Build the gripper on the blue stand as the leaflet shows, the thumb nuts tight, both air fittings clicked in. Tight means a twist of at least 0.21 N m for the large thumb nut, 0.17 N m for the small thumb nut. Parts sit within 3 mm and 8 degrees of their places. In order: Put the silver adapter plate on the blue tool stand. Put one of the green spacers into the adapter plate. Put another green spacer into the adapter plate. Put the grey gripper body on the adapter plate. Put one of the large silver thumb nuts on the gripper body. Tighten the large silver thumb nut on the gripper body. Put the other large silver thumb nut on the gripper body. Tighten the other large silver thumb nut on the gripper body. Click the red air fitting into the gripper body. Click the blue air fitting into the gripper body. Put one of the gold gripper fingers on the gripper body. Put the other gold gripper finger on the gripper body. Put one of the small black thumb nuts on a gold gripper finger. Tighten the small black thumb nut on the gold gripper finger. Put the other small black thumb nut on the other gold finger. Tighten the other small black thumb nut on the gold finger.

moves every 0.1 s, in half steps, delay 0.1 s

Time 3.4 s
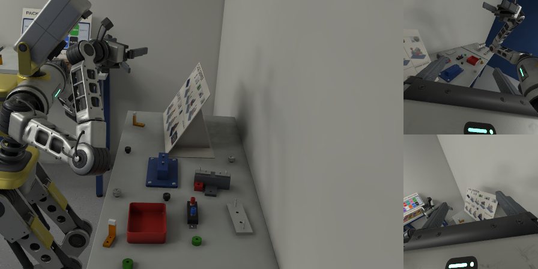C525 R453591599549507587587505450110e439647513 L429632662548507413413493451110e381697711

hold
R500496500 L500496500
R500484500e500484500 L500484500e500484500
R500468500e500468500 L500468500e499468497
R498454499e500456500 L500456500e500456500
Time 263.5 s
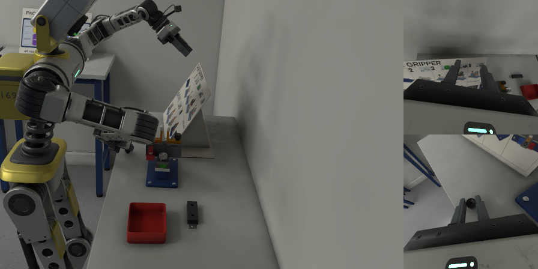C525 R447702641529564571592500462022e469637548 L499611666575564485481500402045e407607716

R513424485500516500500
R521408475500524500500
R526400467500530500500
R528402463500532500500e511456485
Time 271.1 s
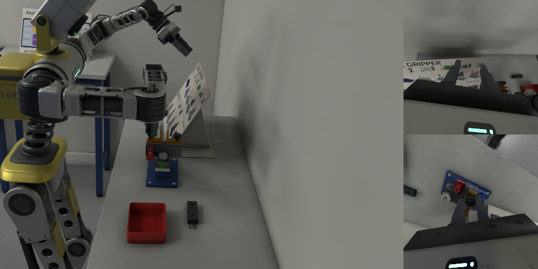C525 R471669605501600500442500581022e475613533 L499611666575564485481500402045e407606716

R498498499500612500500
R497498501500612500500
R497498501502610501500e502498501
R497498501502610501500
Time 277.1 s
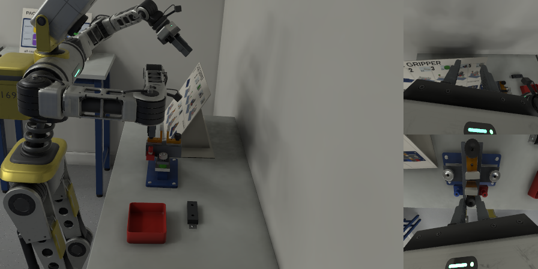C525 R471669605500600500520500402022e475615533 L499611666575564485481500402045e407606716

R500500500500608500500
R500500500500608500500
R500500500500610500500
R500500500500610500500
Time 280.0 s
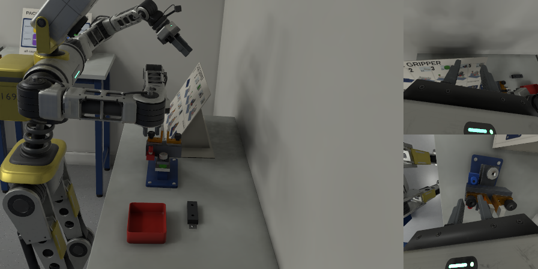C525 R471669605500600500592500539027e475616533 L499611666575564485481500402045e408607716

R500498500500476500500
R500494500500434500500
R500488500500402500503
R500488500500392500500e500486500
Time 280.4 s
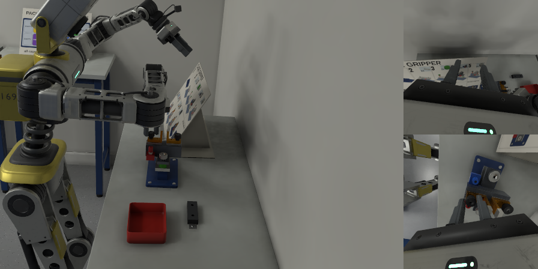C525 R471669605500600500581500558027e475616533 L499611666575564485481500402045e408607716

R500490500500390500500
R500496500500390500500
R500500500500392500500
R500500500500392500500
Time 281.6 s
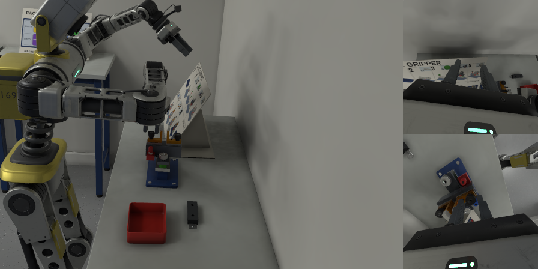C525 R471667605500600500400500501030e475614533 L499611666575564485481500402045e407607716

R500500500500390500500
R500500500500390500500
R499500502500392500500
R499500502501392498500e500494500
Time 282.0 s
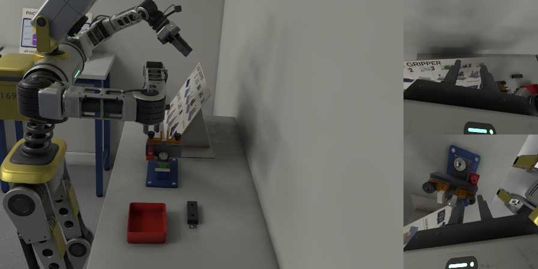C525 R471667605500600500423500436030e475615533 L499611666575564485481500402045e407607716

R500500500501390498500
R501500498500390500500
R500502500500392500497
R500506500500392500500
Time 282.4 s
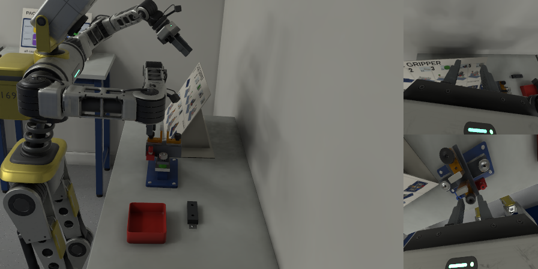C525 R471667605500600500502500400030e475614533 L499611666575564485481500402045e407607716

R500510500500390500500
R500512500500390500500e500500500
R500510500500392500500e500498500
R500504500500392500500e500498500
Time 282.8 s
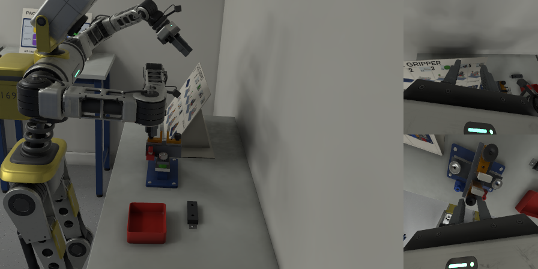C525 R471669605500600500566500425027e475615533 L499611666575564485481500402045e407607716

R500502500500414500500
R500500500500456500500
hold
hold
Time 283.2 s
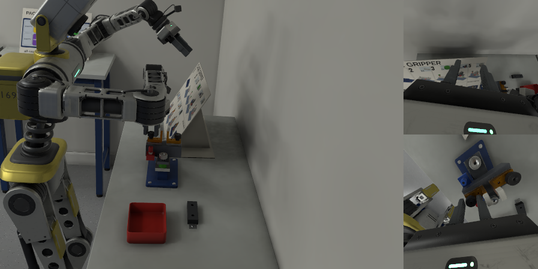C525 R471669605500600500597500475027e475615533 L499611666575564485481500402045e407606716

R500500500500502500473
hold
hold
hold
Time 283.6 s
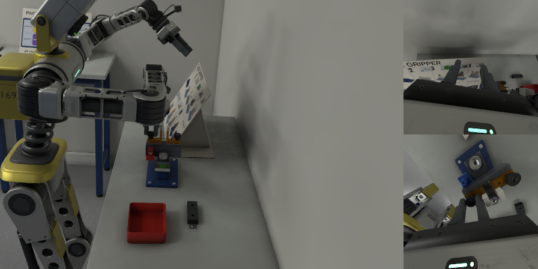C525 R471669605500600500597500474023e475615533 L499611666575564485481500402045e407606716

R500500500500508500500
R500500500500544500500
R500500500500584500500
R500500500500604500500
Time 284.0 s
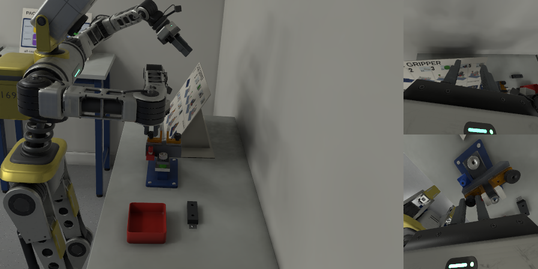C525 R471669605500600500592500462023e475615533 L499611666575564485481500402045e407606716

R500500500500610500500e500498500
R500500500498610499500
R500500500498608499500
R500500500498608499500
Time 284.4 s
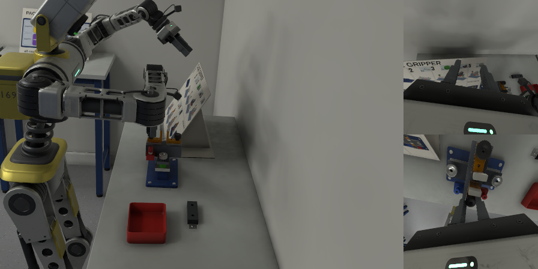C525 R471669605500600500529500404023e475616533 L499611666575564485481500402045e407606716

R500500500498610499500e500500500
R500500500498610499500
R500500500498610499500
R500500500500610500500e500500504
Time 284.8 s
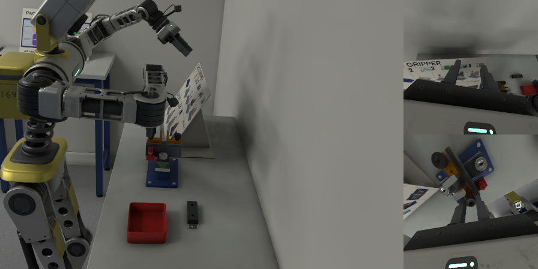C525 R471669605500600500451500413023e475617533 L499611666575564485481500402045e407606716

R500500500500610500500
R500500500500608500500
R500500500500608500500e500502500
R500500500500610500500
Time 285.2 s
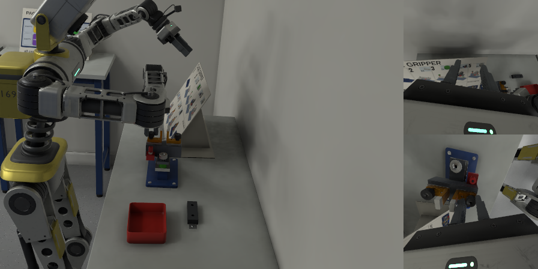C525 R471669605500600500406500465023e475617533 L499611666575564485481500402045e407606716

R498500499500610500500e501496498
R498500499500610500500
R500500500500610500500
R500500500502610501500
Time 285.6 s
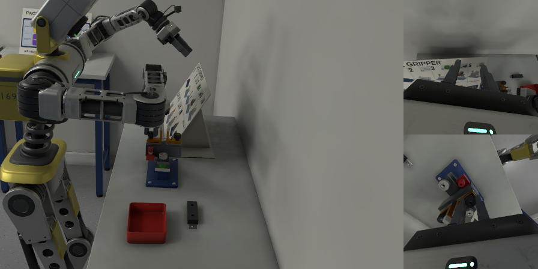C525 R471669605501600500410501543023e475617533 L499611666575564485481500402045e407607716

R498500499500608500500
R498500499500608500500
R500500500502610501500e499502497
R500500500502610501500
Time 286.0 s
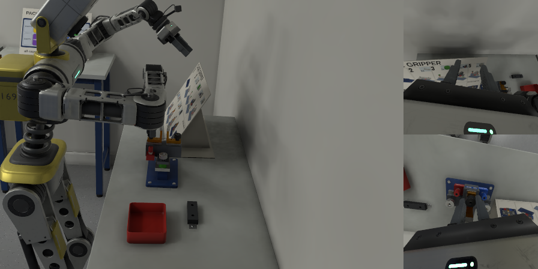C525 R471669605501600500468500595023e475618533 L499611666575564485481500402045e408607716

R500500500500610500500
R500500500500608500500
R500500500500608500500e500502496
R498500499500610500500
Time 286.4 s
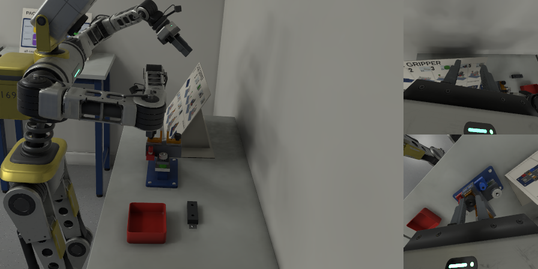C525 R471669605500600500546500589023e474619533 L499611666575564485481500402045e407606716

R500500500500602500500
R499500502500564500500
R499500502500524500500
hold
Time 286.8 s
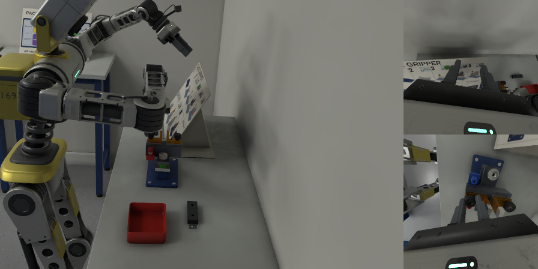C525 R471669605500600500591500541023e474620533 L499611666575564485481500402045e407607716

hold
R500500500500500500510
R500500500500500500504
R500500500
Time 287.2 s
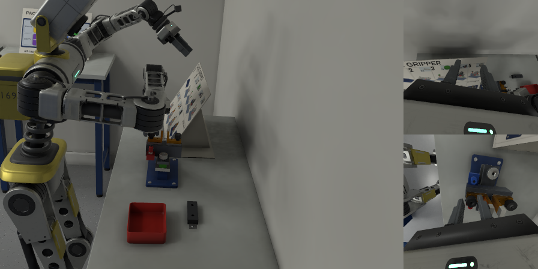C525 R471669605500600500592500539032e474620533 L499611666575564485481500402045e407607716

hold
R500500500500492500500
R500496500500456500500
R500490500500416500504
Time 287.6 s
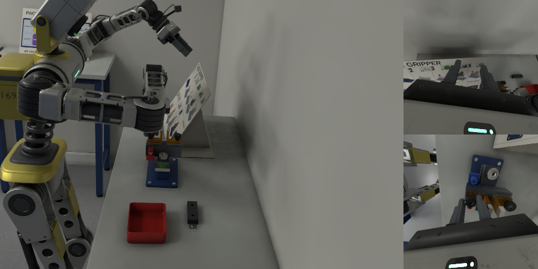C525 R471669605500600500590500544027e474620533 L499611666575564485481500402045e407607716

R500488500500396500500e501486498
R500488500500392500500e501484498
R500494500500390500500e501486498
R500498500500390500500
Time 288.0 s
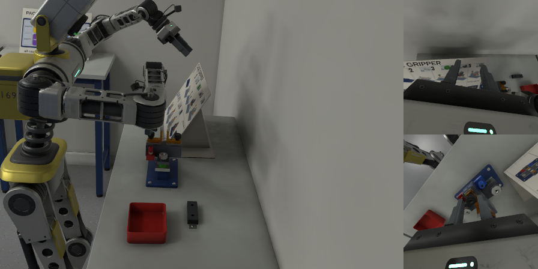C525 R471667605500600500535500594031e475617533 L499611666575564485481500402045e407607716

R500500500500390500500
R500498500500392500500
R500500500500392500500
R500500500500390500500
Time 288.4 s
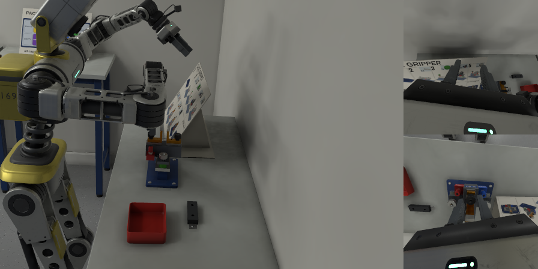C525 R471667605500600500457500590031e475617533 L499611666575564485481500402045e407607716

R500500500500390500500
R500500500500392500500e500494500
R500500500500392500500
R500500500500390500500
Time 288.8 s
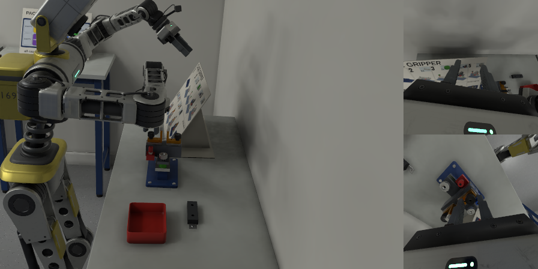C525 R471667605500600500405500532031e475617533 L499611666575564485481500402045e407607716

R500502500500390500500
R500500500500392500500
R500500500500392500500e500494500
R500500500500390500500
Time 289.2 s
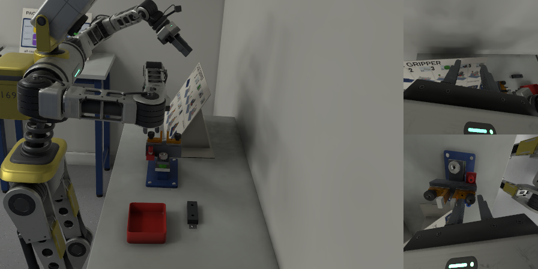C525 R471667605500600500411500454031e475616533 L499611666575564485481500402045e407606716

R500500500500390500500
R500500500500392500500
R500500500501392498500
R500502500501390498496
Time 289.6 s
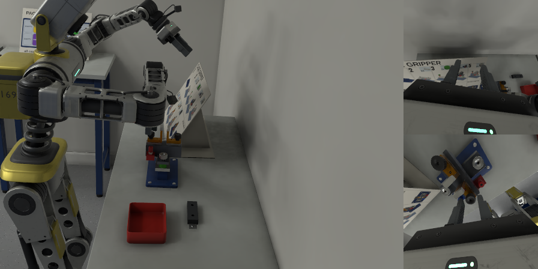C525 R471667605500600500481500402031e475616533 L499611666575564485481500402045e407606716

R500504500500390500500e501492498
R500508500500392500500
R500510500500392500500
R500510500500390500500
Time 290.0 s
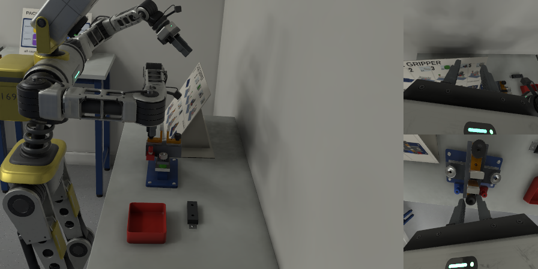C525 R471668605500600500549500413027e475615533 L499611666575564485481500402045e407607716

R500508500500390500500
R500504500500398500500
R500500500500436500500e500492500
R500500500500476500500
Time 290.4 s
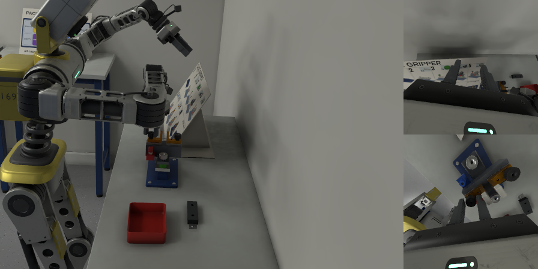C525 R471669605500600500596500472027e475616533 L499611666575564485481500402045e407607716

hold
hold
R500500500500500500473
hold
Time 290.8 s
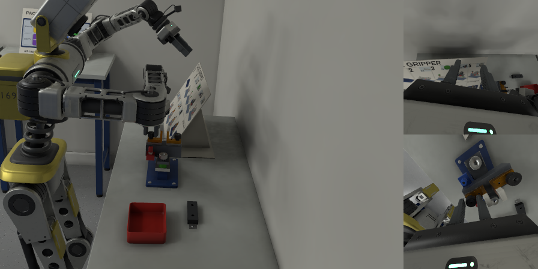C525 R471670605500600500596500474023e475616533 L499611666575564485481500402045e407607716

hold
hold
R500500500500508500500
R500500500500546500500
R500500500501586498500
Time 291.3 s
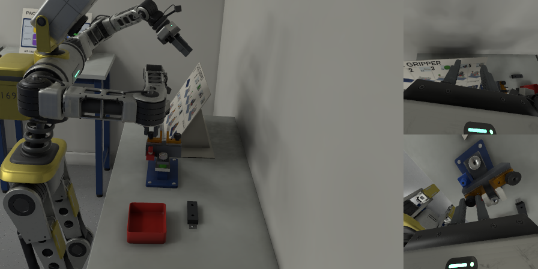C525 R471670605500600500595500468022e475616533 L499611666575564485481500402045e407607716

R500500500501604498500
R500500500500608500500
R500500500500610500500
R500500500500610500500e500498500
